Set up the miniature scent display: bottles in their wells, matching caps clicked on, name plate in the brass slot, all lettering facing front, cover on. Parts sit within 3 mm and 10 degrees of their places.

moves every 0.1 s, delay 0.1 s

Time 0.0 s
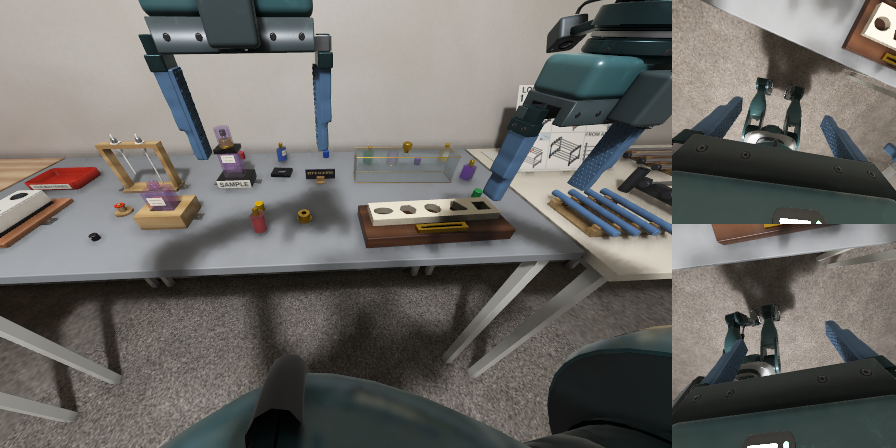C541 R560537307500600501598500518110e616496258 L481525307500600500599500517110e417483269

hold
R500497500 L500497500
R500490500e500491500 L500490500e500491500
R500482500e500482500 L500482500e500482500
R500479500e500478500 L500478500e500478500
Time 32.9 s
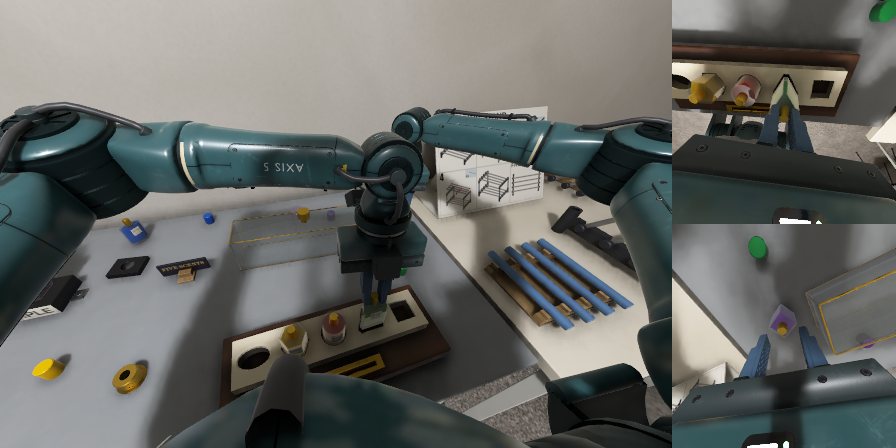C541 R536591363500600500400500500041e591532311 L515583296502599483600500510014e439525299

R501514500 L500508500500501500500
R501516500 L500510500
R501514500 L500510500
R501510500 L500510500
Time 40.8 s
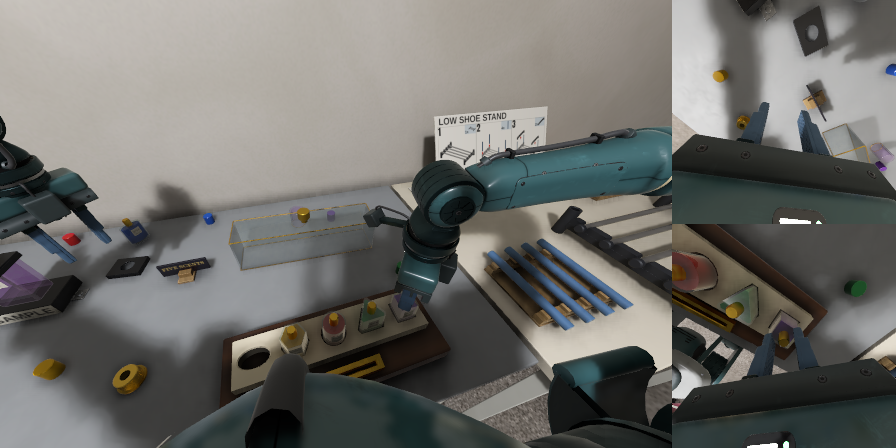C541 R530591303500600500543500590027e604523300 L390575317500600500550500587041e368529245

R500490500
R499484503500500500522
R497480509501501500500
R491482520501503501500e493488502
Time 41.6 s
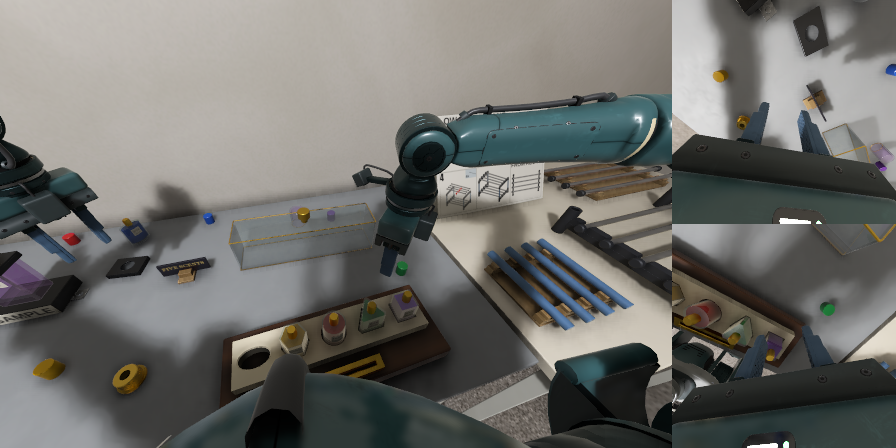C541 R522582322497600501552500585049e597519304 L390575317500600500550500587041e368529245

R480502550502510502500e476499515
R479502551503510503500
R479503551503509503500
R479503552503509502500
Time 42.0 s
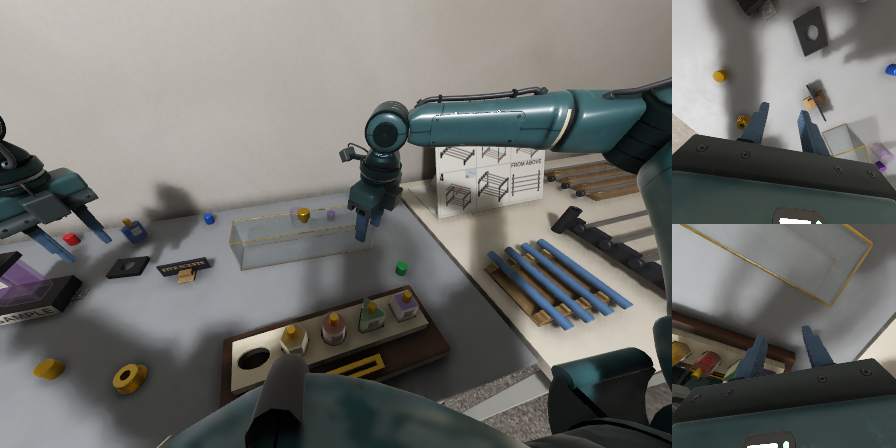C541 R513583343494600504564501577049e586520311 L390575317500600500550500587041e368529245

R479503552503510502500e467505514
R479502551503510502500e465504512
R479502552503510502500e462506511
R480503551503509502500
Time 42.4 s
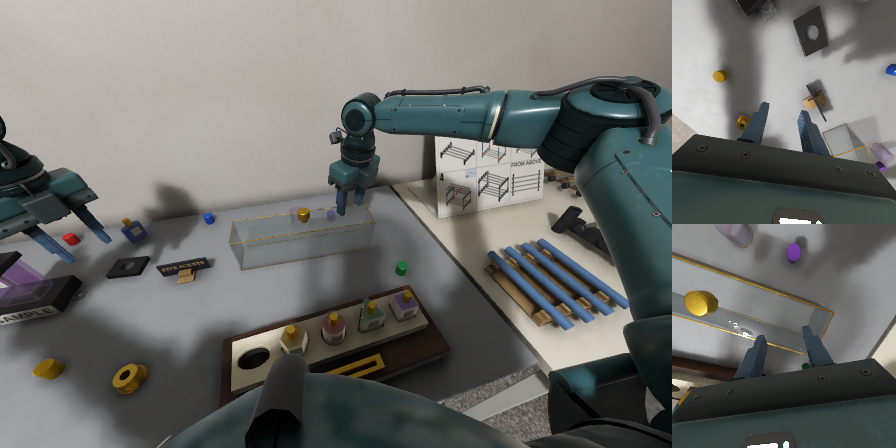C541 R505584365493599507574501567049e570523317 L390575317500600500550500587041e368529245

R480504552504509502500
R481512547504510502500
R483524541504510502500
R489533529503508501500
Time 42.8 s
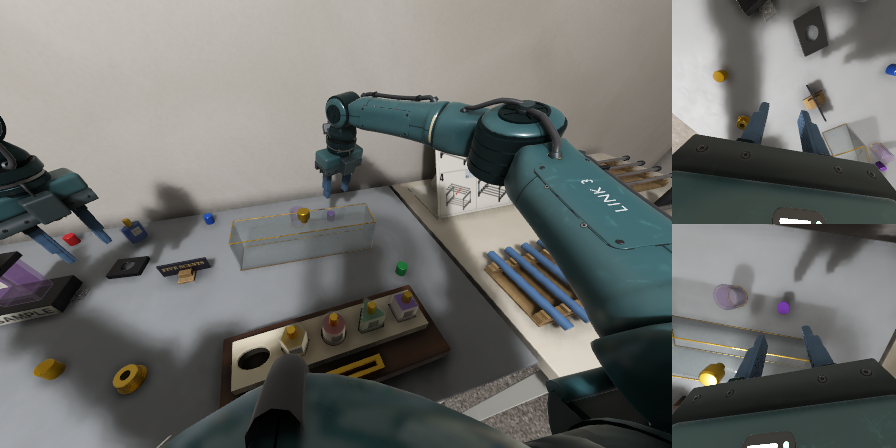C541 R497590384491599512583501555049e551531320 L390575317500600500550500587041e368529245

R495535515502506501500
R498530505502504501500
R500520501
R500512500
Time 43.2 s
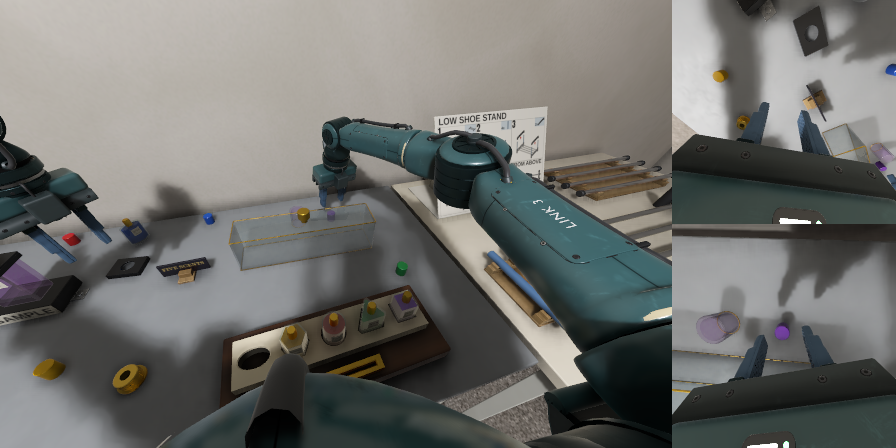C541 R496602388491599515587501550049e546539320 L390575317500600500550500587041e368529245

R500507500e498500500 Le500500500
hold
R500501500
hold
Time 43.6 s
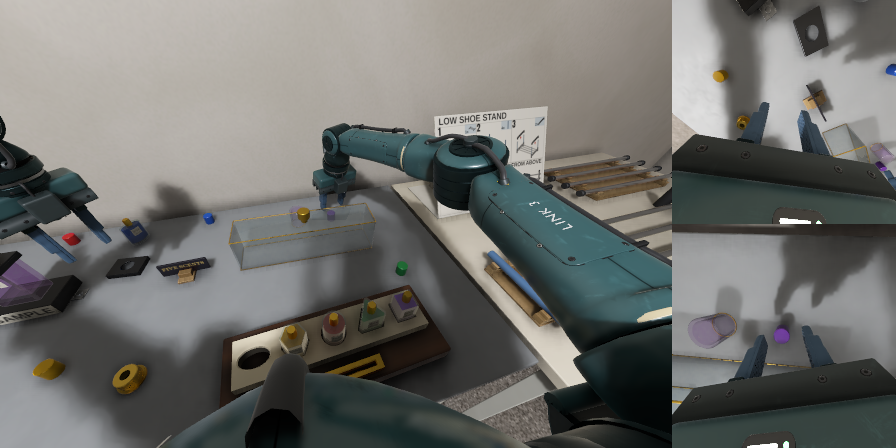C541 R496604388491598515586500550049e546539320 L390575317500600500550500587041e368529245

hold
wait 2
R498506497500500500490
R497513494
R498517495
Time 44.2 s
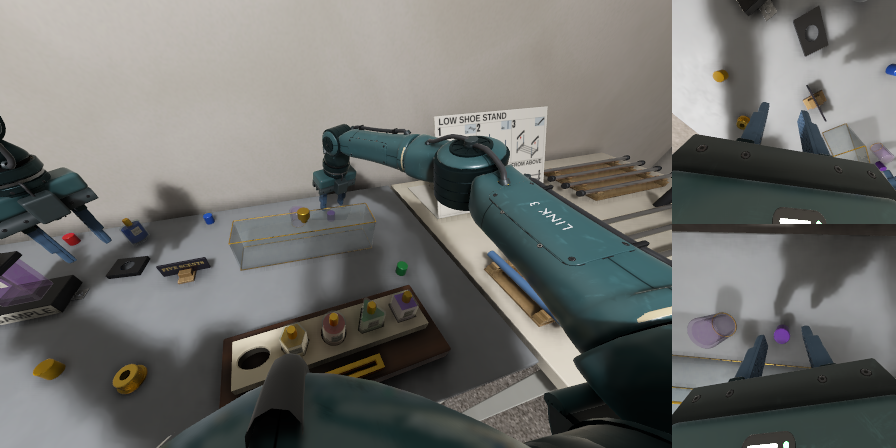C541 R495606387491598515586500550040e546540320 L390575317500600500550500587041e368529245

R500515499
R500511500
R500507500
hold
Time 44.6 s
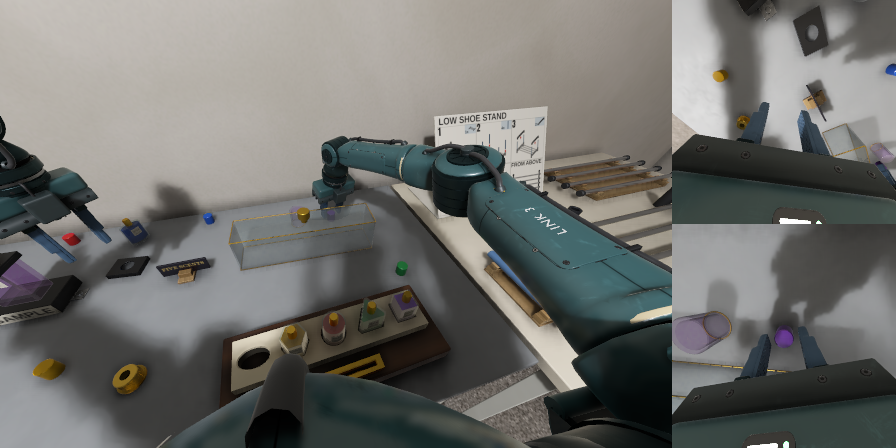C541 R495611386491598515587500550039e546542320 L390575317500600500550500587041e368529245

R500501500
R500500500500500500461
hold
hold
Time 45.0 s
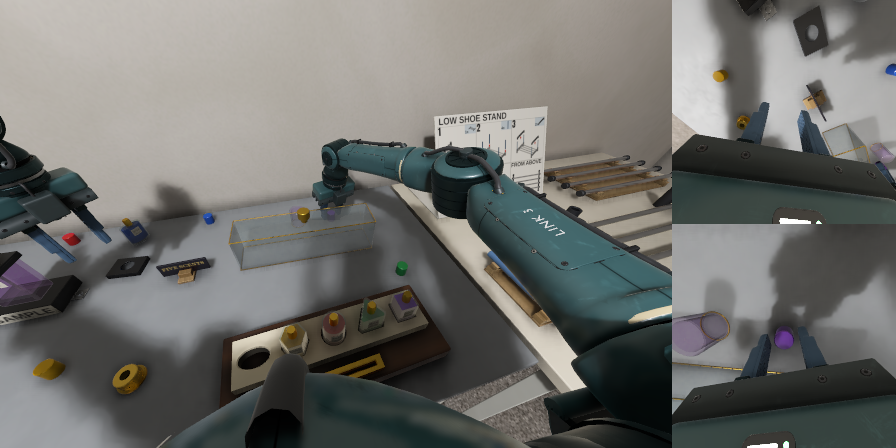C541 R495612386491598515587500550031e546543320 L390575317500600500550500587041e368529245

hold
hold
hold
R500492500
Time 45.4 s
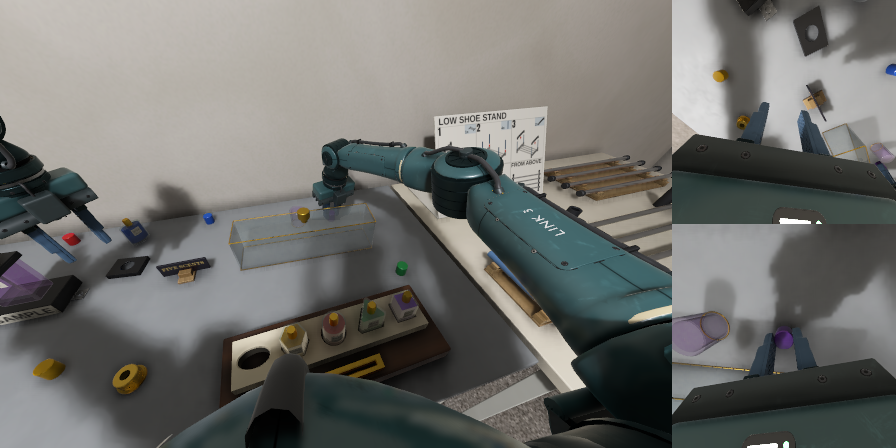C541 R495612386491598515587500550025e546543320 L390575317500600500550500587041e368529245

R500482500
R500469500
R500460499
R502452498e506472499
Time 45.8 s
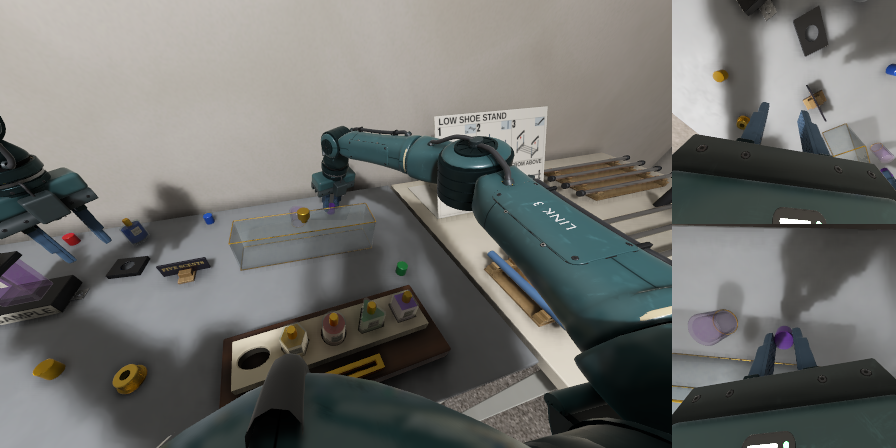C541 R495600386491598515586500550025e548537320 L390575317500600500550500587041e368529245

R505449494e511469498
R515456485e528470497
R526466475
R534477467
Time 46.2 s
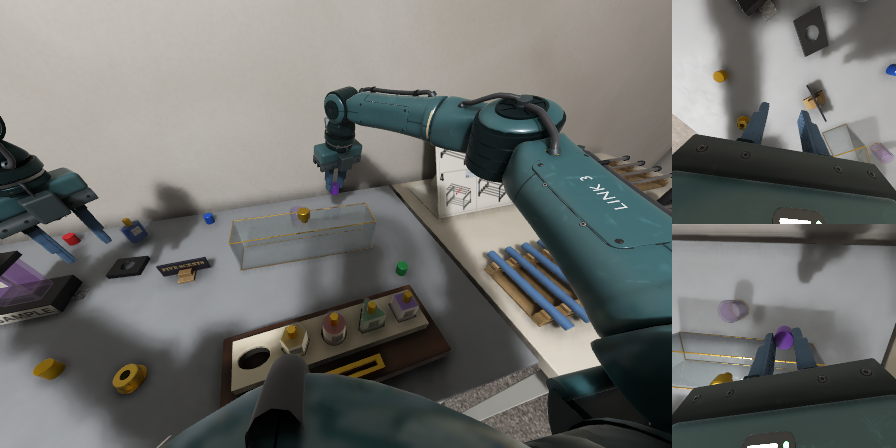C541 R501581380491598516586500550025e560524318 L390575317500600500550500587041e368529245

R536486463
R537491462
R538492462e550490481
R538491462e547492478
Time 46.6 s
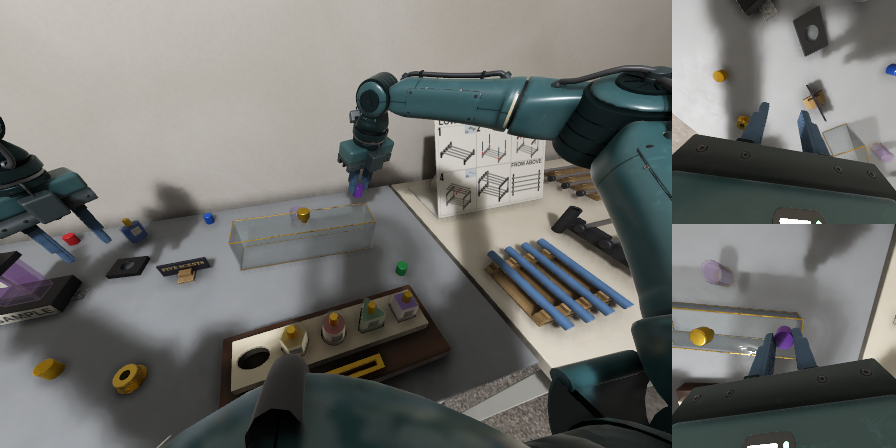C541 R516575365491598516586499550025e583519312 L390575317500600500550500587041e368529245

R538491462e545495475
R538493462e543499473
R537494463498500500500
R532499467
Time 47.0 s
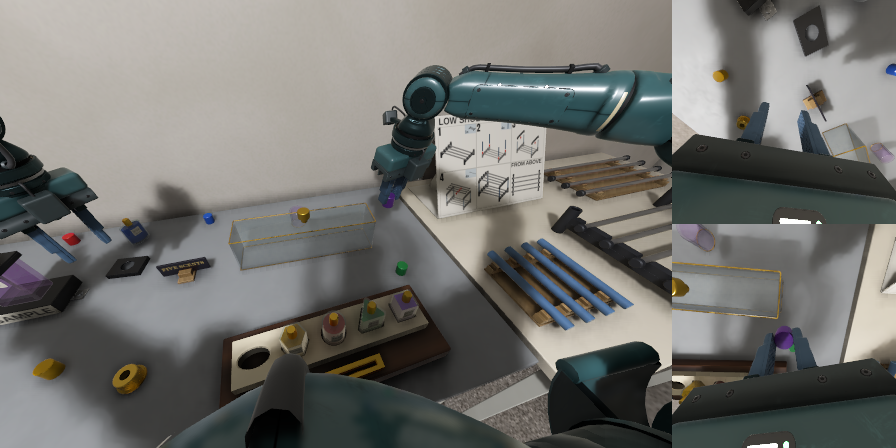C541 R532572349491598516586500550025e602518300 L390575317500600500550500587041e368529245

R525505475
R515509485
R506510494
R501509498
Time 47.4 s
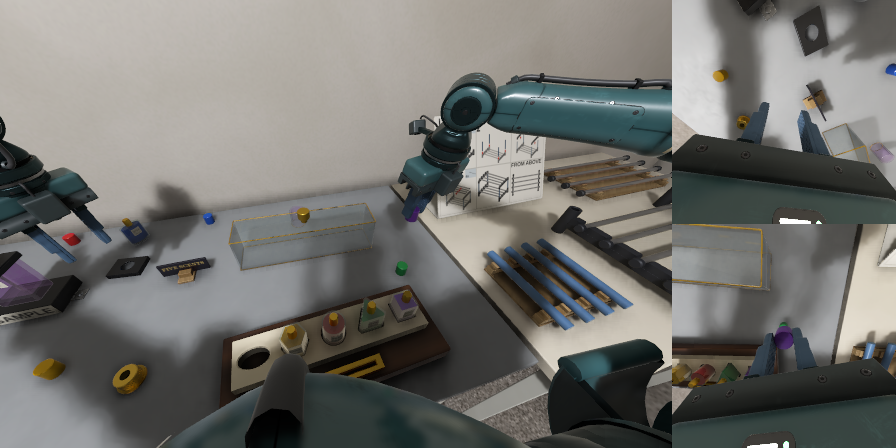C541 R540574342491598515586500550025e609521294 L390575317500600500550500587041e368529245

R500506500
hold
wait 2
B499501499
B499503497
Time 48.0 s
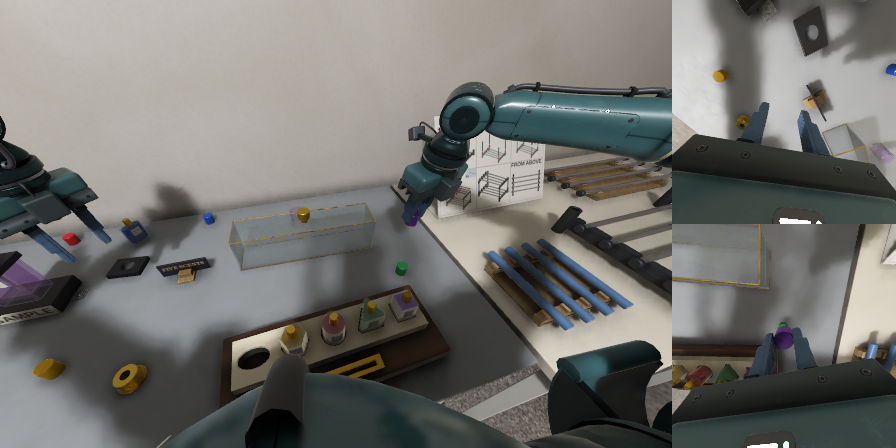C541 R540576342491598515586500550025e609522294 L390575317500600500550500587041e368529245

B499504496
hold
B500501498
B500501498
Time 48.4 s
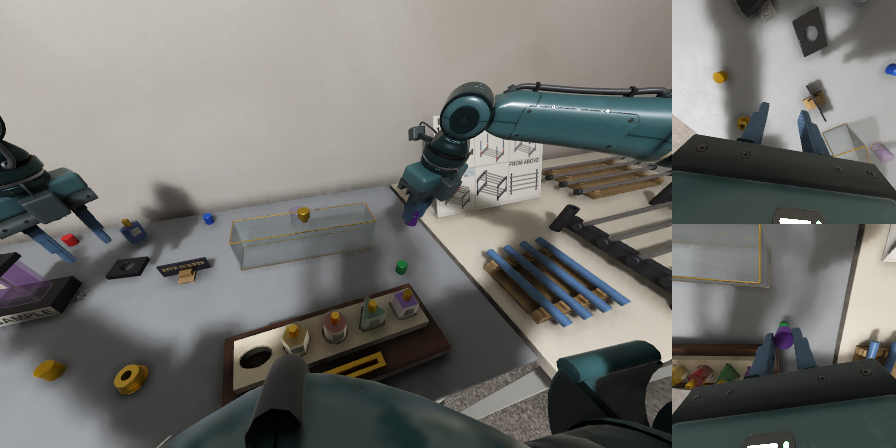C541 R540576342491598515586500550025e609522294 L390575317500600500550500587041e368529246

B500502497
B499504497
B499505495
B499505494
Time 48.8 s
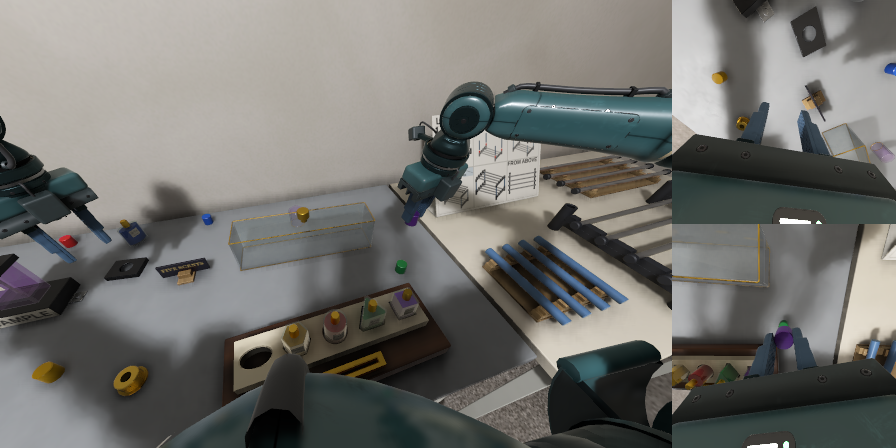C541 R540576342491598515586500550025e609522294 L390575317500600500550500587041e368529246

B499505493
L500500500 B499506493
B499508492
B498509491
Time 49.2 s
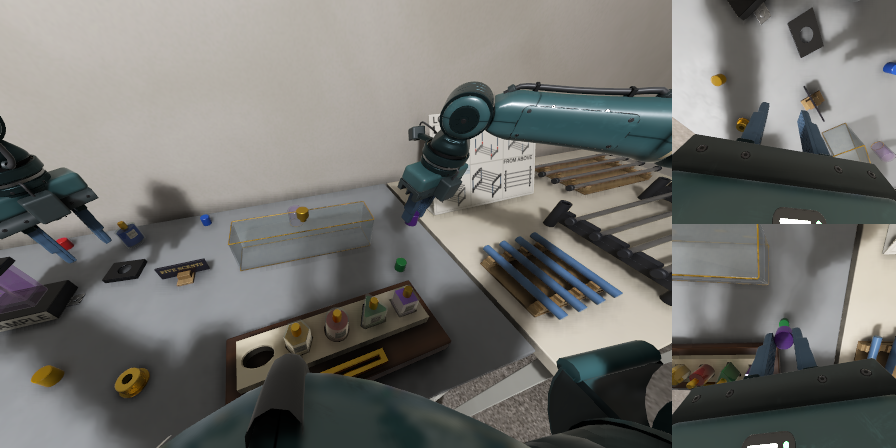C541 R540576342491598515586500550025e609522294 L390575317500600500550500587041e367529246

R500500500 B498509490
B498509489
B498509489
B498510488
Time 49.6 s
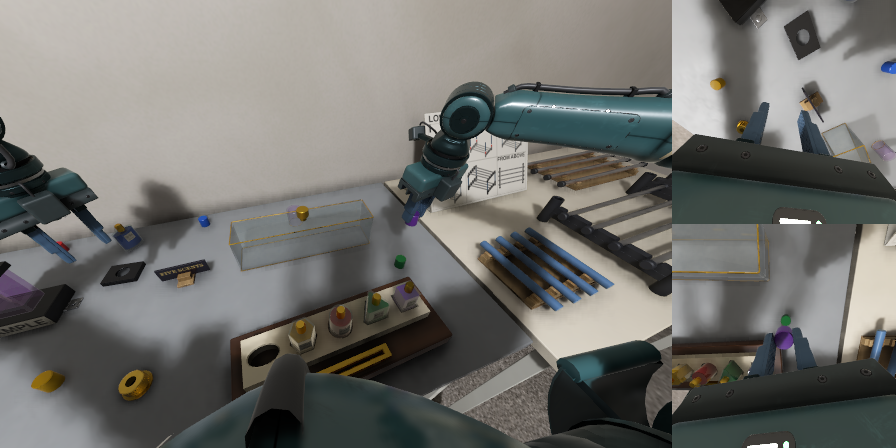C541 R540576342491598515586500550025e609522294 L390575317500600500550500587041e368529246

B498510488
B498511488
B498511488
B498511488
